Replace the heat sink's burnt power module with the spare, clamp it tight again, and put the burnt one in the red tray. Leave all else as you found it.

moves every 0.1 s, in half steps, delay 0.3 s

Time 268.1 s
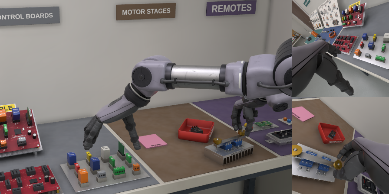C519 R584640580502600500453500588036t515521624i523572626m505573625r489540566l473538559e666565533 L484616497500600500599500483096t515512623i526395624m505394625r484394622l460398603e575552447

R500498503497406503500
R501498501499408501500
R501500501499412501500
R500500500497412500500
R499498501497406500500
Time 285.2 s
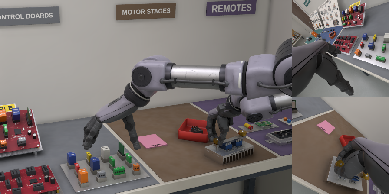C519 R560641563500600500457500590017t514531624i522562624m505564624r488542556l472539551e646570517 L483616497500600500599500483096t515512623i526395624m505394625r484394622l460398603e575552447

R504504501500514497500
R506504500501514499500
R506506500500514500500
R507506501499514499500
R507506501499514499500
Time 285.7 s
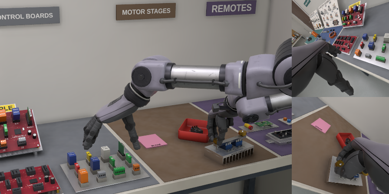C519 R560641563500600500468500595017t514531624i522561624m505564624r488542556l472539551e643570516 L483616497500600500599500483096t515512623i526395624m505394625r484394622l460398603e575552447

R506506500499514499500
R506506500500514500500
R506506500501514499500
R506506500500514497500
R506506500499516499500t506528489r500501500l500501500
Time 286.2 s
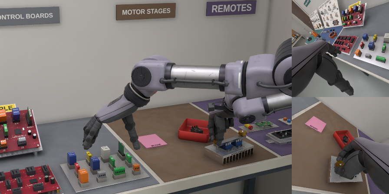C519 R560642563499600500479500598017t514531624i522561624m505564624r488542556l472539551e641570516 L483616497500600500599500483096t515512623i526395624m505394625r484394622l460398603e575552447

R507506501499526499500
R506506500499532499500
R506506500499528499500
R506506500499520499500
R507506499499518499500
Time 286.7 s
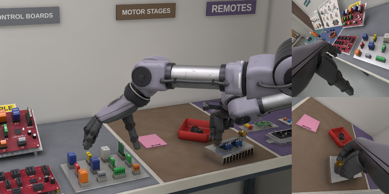C519 R560642563500600500493500600017t515531624i522561624m505564624r488543556l472540551e637570515 L483616497500600500599500483096t515512623i526395624m505394625r484394622l460398603e575552447

R507506499500516500500
R503500500500496500500
hold
hold
R500502500
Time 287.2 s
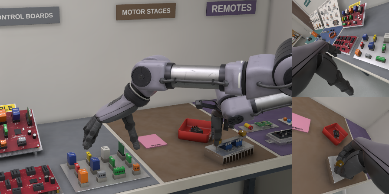C519 R560642563499600500511500599017t515531624i522561624m505564624r488543556l472540551e633570515 L483616497500600500599500483096t515512623i526395624m505394625r484394622l460398603e575552447

hold
Rt502517494i500493498m500491497
R500500500t500503500i500499500m500498500
R500498500t500499500i500501500m500501500
R500496500
R501490499i500501500m500501500
R500472500t500500499m500501500
R500450508t500498500i500502500m500502500
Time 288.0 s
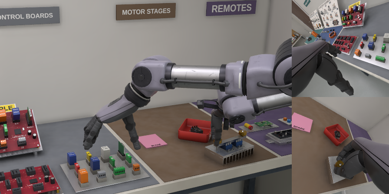C519 R560641563500600500507500600020t516529625i522562625m505565625r488543556l472540551e634570515 L484616497500600500599500483096t515512623i526395624m505394625r484394622l460398603e575552447

R495422530t500493500i501506500m500506500r500499503l500499502
R494404554t499490500i501510500m500510500r500499505l501498505
R488396571t499489500i501512500m500511500r500499505l501497506
R489406569t499489500i501513500m500511500r500499505l500499505
R491428556t500489500i501512500m500511500r500499504l500500504
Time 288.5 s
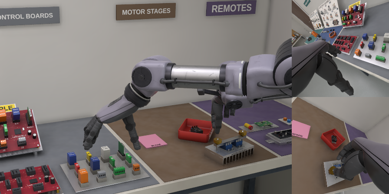C519 R560629567500600500507500600029t516524624i522568625m505570625r488542558l472540552e635570516 L484616497500600500599500483096t515512623i526395624m505394625r484394622l460398603e575552447

R495458532t500489500i501511500m500511500r500499504
R497482514t500489500i501511500m500511500
Rt500489500i501511500m500511500
R500500500i501507500m500506500
hold
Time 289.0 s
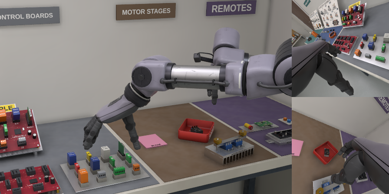C519 R558611580500600500507500600066t515507624i524587625m505588625r489541565l473538559e634571529 L484616497500600500599500483096t515512623i526395624m505394625r484394622l460398603e575552447

hold
hold
hold
hold
hold
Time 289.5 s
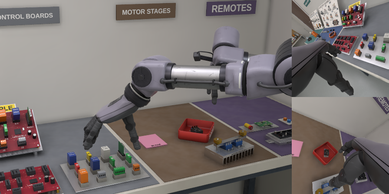C519 R558610581500600500507500600083t515498624i525596625m505596625r489541566l473538559e633571529 L484616497500600500599500483096t515512623i526395624m505394625r484394622l460398603e575552447

hold
hold
hold
hold
hold
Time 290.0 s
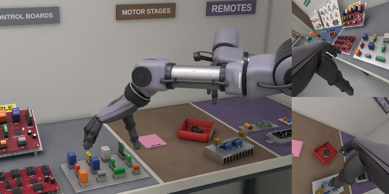C519 R558610581500600500507500600083t515498624i525596625m505596625r489541566l473538559e633571529 L484616497500600500599500483096t515512623i526395624m505394625r484394622l460398603e575552447

done
